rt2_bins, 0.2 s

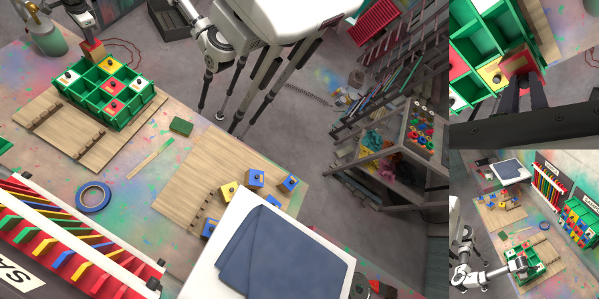R 640 -304 1072, 1 0 -100, 12 -99 0, 16. Base. Camera 748 466 1753, -38 -16 -91, -78 59 22

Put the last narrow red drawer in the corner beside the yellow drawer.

0 128 128 125 128 128 128 254 128 128 128
